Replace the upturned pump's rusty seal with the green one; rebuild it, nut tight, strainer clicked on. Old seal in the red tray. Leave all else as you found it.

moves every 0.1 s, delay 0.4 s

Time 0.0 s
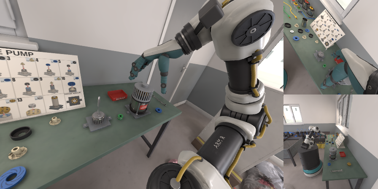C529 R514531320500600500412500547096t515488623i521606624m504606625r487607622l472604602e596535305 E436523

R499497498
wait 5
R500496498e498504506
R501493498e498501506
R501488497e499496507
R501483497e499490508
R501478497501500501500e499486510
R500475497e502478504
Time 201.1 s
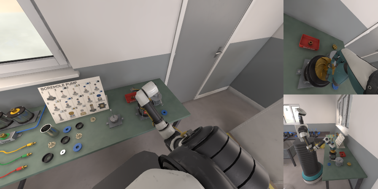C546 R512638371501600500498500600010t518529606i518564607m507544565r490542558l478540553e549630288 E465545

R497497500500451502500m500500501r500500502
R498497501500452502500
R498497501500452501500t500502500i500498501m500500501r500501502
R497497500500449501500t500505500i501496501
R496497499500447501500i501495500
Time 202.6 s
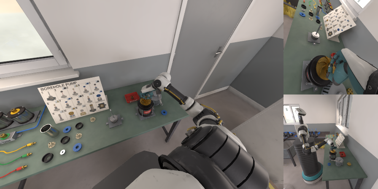C546 R511638371501600499405501532001t518536604i518560607m506543572r490540565l479539558e580605303 E465545

R500498499501552500500i504483489m500500497l500501498
R500499499501552499500t500513492i503486491l500500498
R500499499500554499500t500505497i501494497m500500501r500500501l501500500
R500499498500552499500t500499500i500501500m500500502l500500501
R500498499500518499500t500497500i499503500l500500502
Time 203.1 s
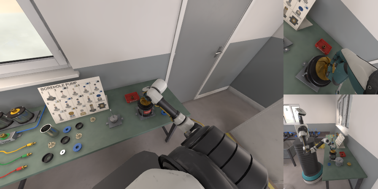C546 R511638370499600499471500596000t520536605i518558608m506544567r491540560l479539554e557628289 E465545

R501499500501475499500t500495502i499505500
R503499501501450499500
R502498500501446499500t500498500i500502500
R499497500500446500500t499500499i500502500m500500503r500500502l500500502
R496497499500447501500t499500499m500500504l500499502
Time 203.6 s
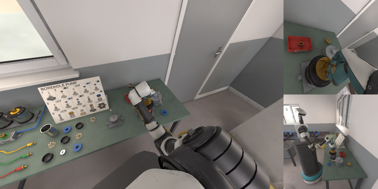C546 R512638370499600499532501595004t519533605i518561608m506543568r491540560l479540554e539632286 E465545

R496498499500448501500t499499500m500500505l500499503
R497498499500449501500r499500502l500500502
R498497500500451501500m500500502
R497497501500452501500t499500500r500500502l500500502
R497497501500452501500r500500502
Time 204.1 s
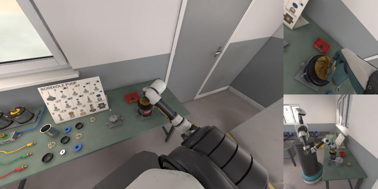C546 R511638371501600500453501588009t519530606i518565608m506543570r491540562l479539556e570620293 E465545

R497497500500450501500t499505500i500495499m500500501r500500502
R497497500500447501500
R497498499500451501500i500495500
R497498499500469501500i500501500
Ri500501500
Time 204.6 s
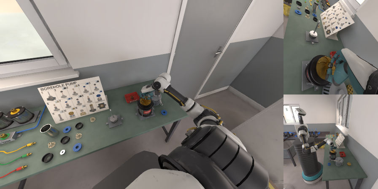C546 R511638371501600500403501523010t518530606i518565608m506543574r490540565l478539559e579606304 E465545

Rt501501498i501495498m500500499r500500499l501500499
R501498498500500500500t501509495i502487494m500500497r500500497l501501498
Rt502515491i503483490l501500497
R500498499500501499500t502515491i503484490m500500497r500500497l501500497
R501499499500516499500t502517491i503483490m500500497r500500497l501500497
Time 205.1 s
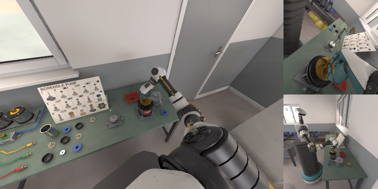C546 R510638371500600500408500460004t517534606i518562608m506543574r490540566l478539560e562608313 E465545

R502499499500537499500i502483490m500500497r500500497
R503499499500550500500m500500497r500500497l500500498
R503500499500552500500t503517490i503482489m500500497r500501497l500500498
R502500499500549500500
R501500498500547500500m500500497r500501498l500501498
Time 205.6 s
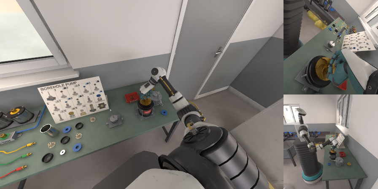C546 R510638371500600500406500467001t517535605i520558607m506543570r490540562l479539556e565608312 E465545

R501500498500548500500
R501500498500550500500
R501500498501551500500m500501498r499501499l500501499
R501500498501552500500
R500500498500553500500
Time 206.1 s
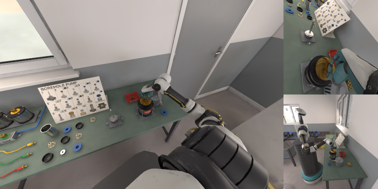C546 R511638371500600499417501555001t518535606i518559608m506543565r490541558l479540552e582608298 E465545

R500500498499553499500t501513493i503486492m500501500r500501499
R500500498499556499500t500505498i501495498m500500501r501500500
R499500497500550499500t500499500i500501500
R499500498500514499500t500497500i500504500m500499500r500499500
R500500500500472499500t500495501i499506500
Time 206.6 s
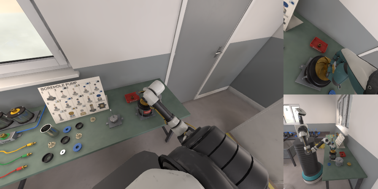C546 R511638371499600500491500600001t519535606i518558608m506544563r490542557l478541551e548631288 E465545

R502499501500450500500
R501497499501446501500t500498500
R499497498500447501500t500499499
R497497498500448501500m500500505r500500503l500499502
R496498499500448501500t499500500m500500506r500499503l500498505
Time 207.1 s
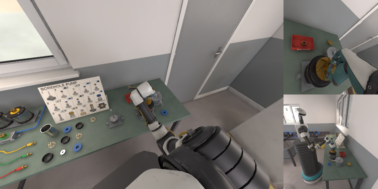C546 R512638370501600500513500599008t519531607i518563608m506544563r490541557l478541551e547631287 E465545

R496498500500450501500m500501507r500499507l500499504
R497498500500452501500m500500506
R497497501500453501500l501500502
R497497501500452501500m500500502r500500502
R497497500499450501500t500505500i501494499m500500502r500500502l501500504
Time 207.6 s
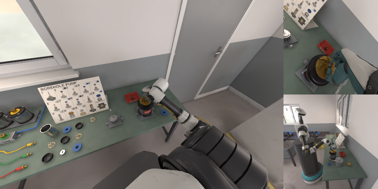C546 R511638370501600500436501577009t519530606i517565608m506543567r490541559l478540554e577614295 E465545

R497498499499447501500l500500503
R497498499500460501500i501495500
R498498499500500500500i500501500
R502499499500536499500t500498499i500499499
R503498498500550500500t500506496i501492495m500500498r500501498l500500498
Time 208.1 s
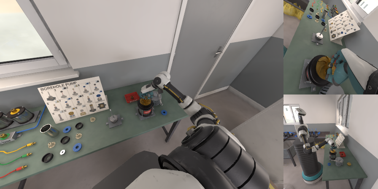C546 R511638371501600500400501504008t518531606i518563608m506544573r490540565l479539558e575606307 E465545

R502498497501550501500t501513493i503485492m500500497r500500497l501500497
R500498498501548500500t502516491i504482489m500500497r500500497
R500498499501547500500t502513493m500500497r500500497l501501497
R500498499501549500500t502514492i504481489m500500497r500500497
R500498499501550500500t501515492i504482489m500500497r500500497l500500498
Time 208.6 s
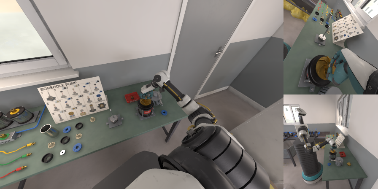C546 R511638371500600499402501520001t518536604i518560607m506543573r490540565l478539559e580605303 E465545

R500499499501551500500m500500497r500500497l500500498
R500499499501552500500m500500497l500500498
R500499499500552500500i504483489r500500498
R500499499500553499500t500507496i502491495m500500499r500500499
R500499499500556499500t501500500i500500501m500500502r500500501l500500501
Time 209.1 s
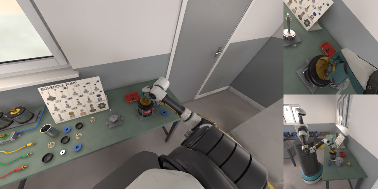C546 R511638370500600500442501582000t519536605i518559608m506544569r490540560l479540555e575616294 E465545

R500499499500530499500t500498500i500503500
R500499500500486499500t500496500i499505500
R502499501501455499500t500496501
R502498500501446499500t500497501
R500497499501446500500t500499500
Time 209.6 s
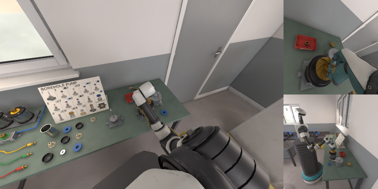C546 R511638370499600500538501592001t519535605i518559609m507543567r491540559l479540554e532632287 E465545

R498497499500446501500i500501500m500500502r500500502l500500502
R496498499500448501500t499499500m500500504r500501503l500499504
R496498500500449501500m500500504r500500504
R497498500500451501500m500500504r499501503
R498497500500452501500r500500502l501500502
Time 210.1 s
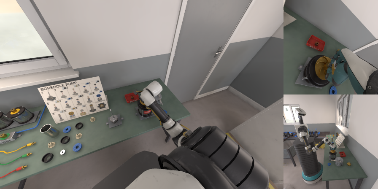C546 R512638371501600500475500597008t519531606i518563608m506544568r491540559l478540554e559627290 E465545

R498497501500452501500r500500502
R497497501500451501500t499505500i500495500
R497498500500448501500
R497498499500447501500i501497499r500500501
R497497499500462501500i500501499
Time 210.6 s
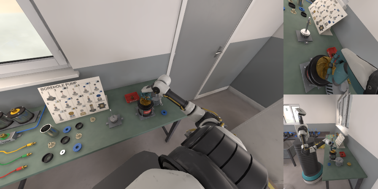C546 R511639370501600500410501543009t518530606i518564608m507543574r490541564l478539558e581606301 E465545

Rt500501500
R500498498500497500500t500500499i500496499
Rt501508495i502489495m500500498r500500498l500500498
Rt502514491i503484491m500500497r500500497l500500497
R500499499500510499500t502516491i503484490m500500497
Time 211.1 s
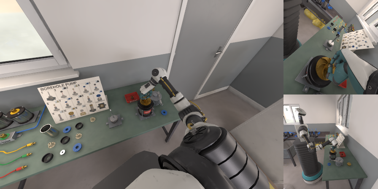C546 R510638371500600500407500463003t517534606i518561608m507543574r490540566l479539559e563608313 E465545

R501499499500531499500t503517490i503483490m500500497r500500497l501500497
R503499499500547499500m500500497r500500497
R503499499500552500500m500500497l501501498
R502499499500550500500m500500497r500500497l500500498
R501500498500549500500
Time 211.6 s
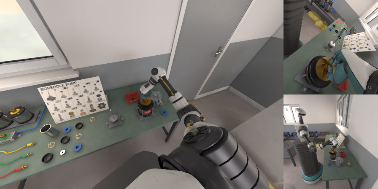C546 R510638371500600500407500464001t517535605i521558607m507543571r490540563l479539557e563608313 E465545

R501500498500548500500m500500497r499501497l500500498
R501500498501548500500
R501500498501550500500
R501500498500552500500t502517490m500501498r500501499l500501499
R501500498500552500500
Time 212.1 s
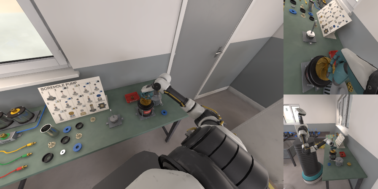C546 R511638371500600499411501545001t518535606i518559608m507544567r491540559l479540554e582606301 E465545

R500500498500553499500t501515491i503484490r500501499
R500500498499555499500t500507496i501492496
R500500497499556499500t500499500i500501500m500499501r500499501l500499501
R499500498500526499500t500497500i499503500r500499501
R500499499501483499500t500495501i499505500
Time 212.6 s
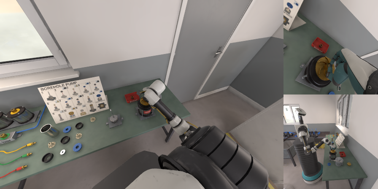C546 R511638371499600500476500597002t518535606i518559608m507544563r490541557l479541552e560627290 E465545

R502498500501454500500i499504500
R502497500500447500500t500498500m500500502r500500501l501500501
R499497499500446501500m500500506r500499503l501499504
R497498499500446501500i500501500m500500506r500499506
R496498498500446501500m500500506l500499503
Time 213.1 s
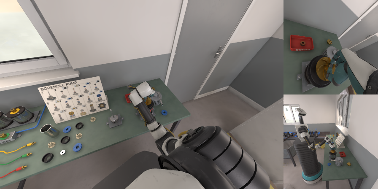C546 R512639370500600500527500596006t518532606i518561608m507544564r490541558l478540552e537632286 E465545

R496497499500448501500m500500504r500501503l500500502
R497497500500451501500m500500503r500500502l500500502
R497497501500453501500t499499500r500500502
R497498501500452501500l500500502
R497498500499451501500t500505500i501495500m500500501
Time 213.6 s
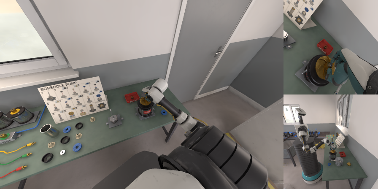C546 R511639370501600500432501573009t518530606i518565608m507543571r490540563l479539557e580611297 E465545

R497498499499448501500t500505500
R497497499500455501500i500495500
R498498499500491501500i499500500
R501499499500531500500t500501500
R503498498500549499500t500504498i501493497m500500499r500501499l501500499
